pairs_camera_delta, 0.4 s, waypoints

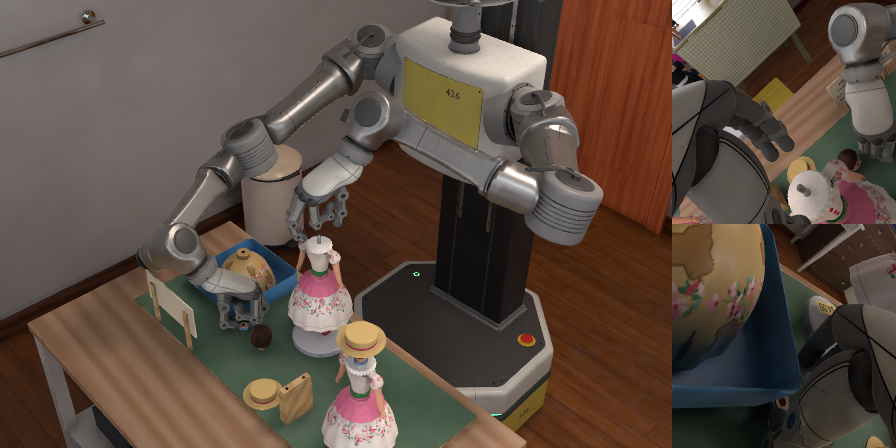R -186 207 1755, 7 91 41, 99 -11 9, 7, tips 17 34 122, 18 67 123, 7 47 75, -11 43 68. L -31 3 1569, 0 79 61, 86 -32 41, 58, tips 13 -14 133, 26 -88 135, 7 -88 135, -11 -43 69. Base. Camera 1239, -1 -80 -61

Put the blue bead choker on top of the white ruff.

R: position x=+0 y=+0 z=+0 grip=-7 thumb thumb_x=+0 thumb_y=+5 thumb_z=-1 index index_x=+1 index_y=-5 index_z=-2 middle middle_x=+0 middle_y=+0 middle_z=-4 ring ring_x=+0 ring_y=+1 ring_z=-4 | L: position x=+23 y=-11 z=-33 rotation rx=+10.4 ry=-3.3 rz=+5.1 grip=+1 thumb thumb_x=+0 thumb_y=+1 thumb_z=+0 index index_x=+0 index_y=+0 index_z=+0 middle middle_x=+0 middle_y=+0 middle_z=+0 ring ring_x=+0 ring_y=+0 ring_z=+2 | base forward=+0 left=+0 turn_left=+0.0
